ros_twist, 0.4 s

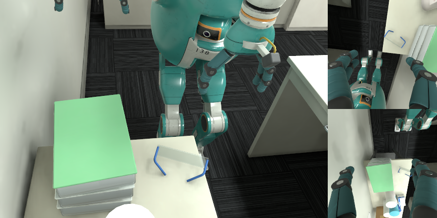R 278 -382 354, 0 0 -100, 0 100 0, 126, tips 0 -75 146, 12 74 147, -12 74 147. L 498 -102 288, -3 -1 -100, 7 -100 0, 110, tips 0 64 146, 12 -63 147, -12 -63 147. Camera 905 -337 649, -69 16 -71, 15 99 8

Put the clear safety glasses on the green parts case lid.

right_twist: {linear: {x: -0.077, y: 0.000, z: 0.027}, angular: {x: 0.00, y: 0.00, z: 0.00}}
right_gripper: {position: 0.126}
right_thumb: {thumb_x: 0.000, thumb_y: 0.000, thumb_z: 0.000}
right_index: {index_x: 0.000, index_y: 0.000, index_z: 0.000}
right_middle: {middle_x: 0.000, middle_y: 0.000, middle_z: 0.000}
left_twist: {linear: {x: 0.010, y: -0.022, z: -0.170}, angular: {x: -0.11, y: 0.35, z: 1.01}}
left_gripper: {position: 0.085}
left_thumb: {thumb_x: 0.000, thumb_y: -0.021, thumb_z: 0.001}
left_index: {index_x: 0.000, index_y: 0.037, index_z: 0.000}
left_middle: {middle_x: 0.000, middle_y: 0.037, middle_z: 0.000}
